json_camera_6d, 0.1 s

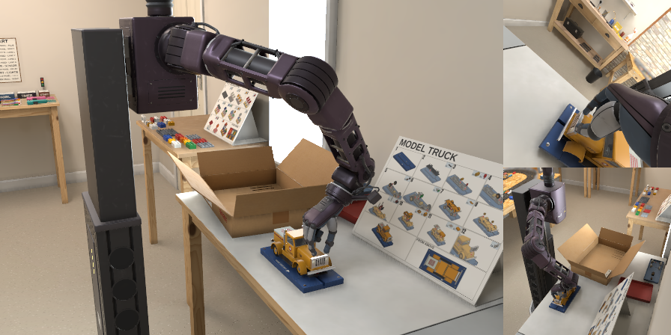R 152 183 1122, 1 96 28, -91 12 -39, 9, tips 13 24 105, 13 55 105, 5 36 63, -8 34 56, -18 33 50. Base. Camera 575, -1 -96 -28
{"arm": {"position": [0.152, 0.183, 1.122], "rotation": [0.412, 0.249, -0.877, -0.911, 0.125, -0.393], "gripper": 0.009, "thumb": [0.013, 0.024, 0.105], "index": [0.013, 0.055, 0.105], "middle": [0.005, 0.036, 0.063], "ring": [-0.008, 0.034, 0.056], "little": [-0.018, 0.033, 0.050]}, "base": [0.000, 0.000, 0.000]}

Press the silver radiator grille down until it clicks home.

{"arm": {"position": [0.151, 0.187, 1.123], "rotation": [0.420, 0.244, -0.874, -0.907, 0.133, -0.399], "gripper": 0.009, "thumb": [0.013, 0.023, 0.105], "index": [0.013, 0.055, 0.106], "middle": [0.005, 0.036, 0.063], "ring": [-0.009, 0.034, 0.056], "little": [-0.018, 0.033, 0.051]}, "base": [0.000, 0.000, 0.000]}
